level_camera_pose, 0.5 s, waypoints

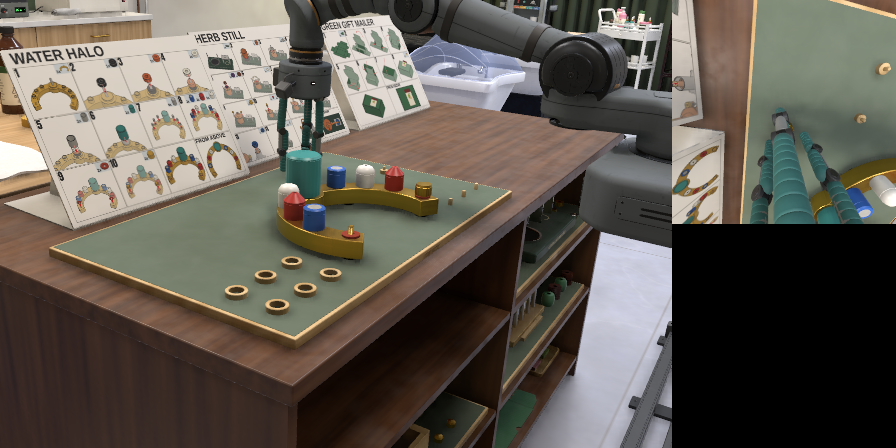R -53 388 1374, -2 100 1, 94 2 33, 52. Base. Camera 426, 1 35 94, 100 -4 0
R487597593498600501594502533052 B500500500

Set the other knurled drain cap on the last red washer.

R487597594498600501594502533022
